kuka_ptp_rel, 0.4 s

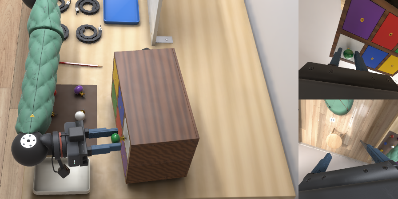R joints 107 27 -85 122 -71 93 -84, 541 48 400, 0 0 -100, 0 100 0, 110. L joints 63 39 -74 79 -20 -100 105, 987 466 165, 46 89 0, -88 45 -16, 39. Torso joints 677. Camera 1497 42 1222, -42 43 -80, 61 79 10

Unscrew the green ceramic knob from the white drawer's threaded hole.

R: PTP_REL {A1 -0.05, A2 0.05, A3 -0.04, A4 0.15, A5 -0.09, A6 -0.08, A7 0.08}
L: PTP_REL {A1 7.44, A2 1.11, A3 -12.39, A4 0.33, A5 8.56, A6 -1.51, A7 -44.46}
L: GRIP(35.6)
SET_torso({t1 1.4})
